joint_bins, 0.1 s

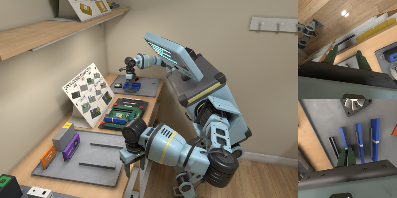R joints 116 87 -80 105 -89 93 -144, 429 -515 37, 0 0 -100, -30 -95 0, 5. L joints 143 74 -97 109 -81 99 -27, 459 411 112, 1 0 -100, 89 46 1, 58. Torso joints 314. Base. Camera 492 1002 786, -12 -86 -50, -99 13 2

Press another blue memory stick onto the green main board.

131 127 132 127 130 136 128 1 128 128 128 128 128 128 128 133 128 128 128 128
